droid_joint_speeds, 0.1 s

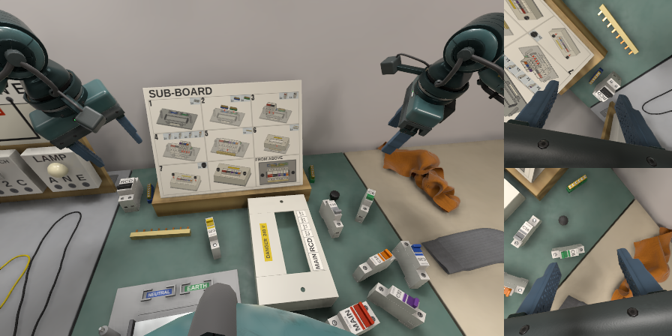R joints 67 67 -48 106 -104 96 -25, 485 -368 255, 32 -1 -95, 79 -55 27, 71. L joints 76 48 -56 108 -102 99 84, 492 206 268, 28 -13 -95, -48 84 -26, 71. Torso joints 458. Base. Head -7 43. Camera 112 -10 541, 73 -9 -68, -13 -99 0

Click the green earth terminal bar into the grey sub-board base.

[-0.04, -0.66, -0.17, -0.84, -0.05, -0.33, -0.76, 0.35, -0.09, -0.23, -0.05, -0.68, -0.17, -0.05, 1.00, 0.35, 0.000, 0.000, 0.000, 0.00, 0.00, 0.00]
